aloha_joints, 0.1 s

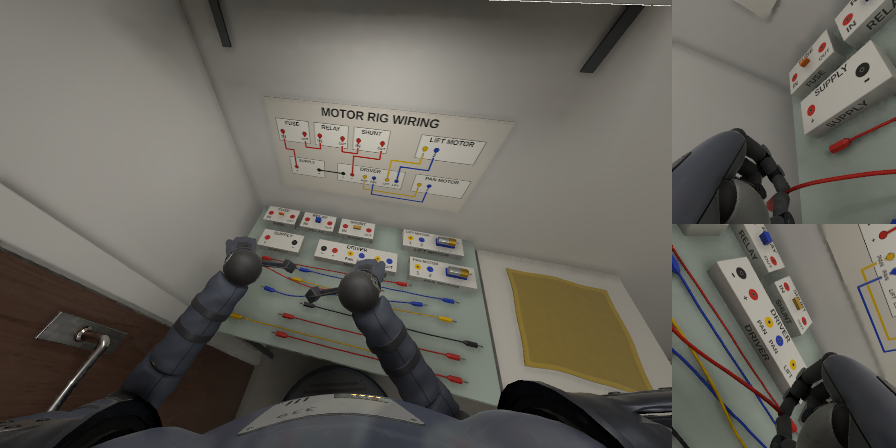R joints -4 0 -39 126 -37 -104 20, 365 -105 95, -10 -32 -94, 99 -7 -8, 0, tips 18 40 107, 19 52 108, 7 45 62, -10 43 56, -22 42 51. L joints 6 26 -30 122 -16 -92 30, 459 250 92, 3 40 -92, -99 -10 -8, 0, tips 15 -40 107, 19 -51 108, 6 -45 62, -10 -43 56, -22 -42 51. Torso joints 751. Base. Camera 126 -3 676, 62 -2 -78, -4 -100 0
[0.099, 0.457, -0.516, 2.125, -0.288, -1.606, 0.529, 0.00, 0.015, -0.040, 0.107, 0.019, -0.051, 0.108, 0.006, -0.045, 0.062, -0.010, -0.043, 0.056, -0.022, -0.042, 0.051, -0.069, 0.003, -0.674, 2.199, -0.654, -1.807, 0.345, 0.00, 0.018, 0.040, 0.107, 0.019, 0.052, 0.108, 0.007, 0.045, 0.062, -0.010, 0.043, 0.056, -0.022, 0.042, 0.051, 0.751, 0.000, 0.000, 0.000]

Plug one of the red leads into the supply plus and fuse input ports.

[0.085, 0.441, -0.430, 2.176, -0.203, -1.598, 0.571, 0.00, 0.020, -0.056, 0.097, 0.023, -0.037, 0.098, 0.006, -0.046, 0.062, -0.010, -0.043, 0.056, -0.021, -0.041, 0.052, -0.033, -0.026, -0.589, 2.244, -0.482, -1.794, 0.318, 0.00, 0.020, 0.057, 0.096, 0.022, 0.037, 0.098, 0.007, 0.045, 0.062, -0.010, 0.043, 0.055, -0.021, 0.041, 0.052, 0.751, 0.000, 0.000, 0.000]
